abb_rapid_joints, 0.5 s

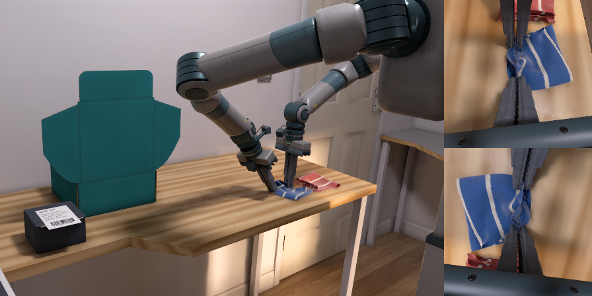R joints 75 21 -117 99 -109 58 0, 504 -62 15, -3 6 -100, 100 -7 -4, 3. L joints 70 30 -116 96 -87 28 -28, 503 24 19, -9 -56 -82, -99 -7 15, 3. Torso joints 885. Base. Camera -410 1090 547, 72 -64 -27, -65 -75 6
T_ROB_R: MoveAbsJ [74.7,20.8,-117.1,98.6,-109.4,58.1,-0.3], vmax, fine, tool0;
T_ROB_R: g_MoveTo 3.3;
T_ROB_L: MoveAbsJ [69.9,30.4,-115.6,95.5,-87.3,28.1,-27.8], vmax, fine, tool0;
T_ROB_L: g_MoveTo 3.0;
Set_torso [884.6];
Set_base [0.0,0.0,0.0];

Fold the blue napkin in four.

T_ROB_R: MoveAbsJ [74.4,24.1,-116.2,101.2,-110.7,54.8,-1.2], vmax, fine, tool0;
T_ROB_R: g_MoveTo 0.0;
T_ROB_L: MoveAbsJ [73.0,29.0,-118.5,98.4,-96.5,28.8,-17.0], vmax, fine, tool0;
T_ROB_L: g_MoveTo 5.6;
Set_base [-0.1,-0.1,0.0];
